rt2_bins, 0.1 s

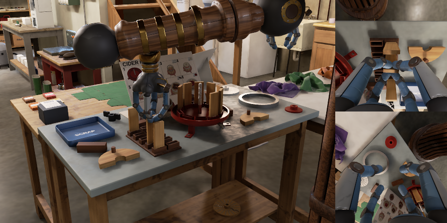R 497 -418 327, 0 0 -100, 0 100 0, 70, tips 0 -45 179, 44 0 179, 0 44 179, -44 0 179. L 548 299 130, 0 0 -100, -65 76 0, 13, tips 0 17 175, 14 5 174, -3 -15 174, -15 -4 175. Camera -432 1005 605, 73 -58 -35, -63 -78 -1

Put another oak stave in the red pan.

0 128 128 128 128 128 128 164 128 128 128 128 128 128 128 128 128 128 128 128 127 120 137 128 128 123 255 128 128 128 129 127 129 129 128 128 128 129 128
